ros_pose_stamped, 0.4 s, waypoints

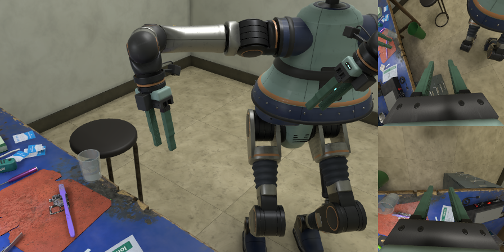R 391 -495 138, 14 15 -98, 71 68 20, 40. L 380 -137 217, -32 -46 -83, -43 85 -30, 36. Camera 1141 -472 638, -85 4 -52, 6 100 -2
right_pose: {position: {x: 0.3913, y: -0.4950, z: 0.1382}, orientation: {x: 0.391, y: 0.915, z: 0.096, w: 0.034}}
right_gripper: {position: 0.0400}
left_pose: {position: {x: 0.3800, y: -0.1373, z: 0.2168}, orientation: {x: 0.186, y: -0.938, z: 0.201, w: 0.211}}
left_gripper: {position: 0.0364}

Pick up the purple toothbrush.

right_pose: {position: {x: 0.3999, y: -0.5619, z: 0.1288}, orientation: {x: 0.612, y: 0.775, z: 0.148, w: 0.055}}
left_pose: {position: {x: 0.3652, y: -0.1853, z: 0.2183}, orientation: {x: 0.294, y: -0.835, z: 0.322, w: 0.336}}
